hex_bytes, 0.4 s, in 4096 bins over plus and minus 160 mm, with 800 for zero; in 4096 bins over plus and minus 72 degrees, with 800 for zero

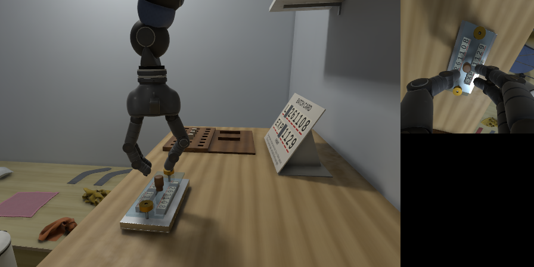R -99 219 534, 0 100 -1, -99 0 -13, 28, tips 0 -26 176, 15 24 178, -15 24 178. Base. Camera 1122, 0 27 96, 100 1 0

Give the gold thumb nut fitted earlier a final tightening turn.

70F7A980180C7FE39AD18800800800800800800800800800800800800
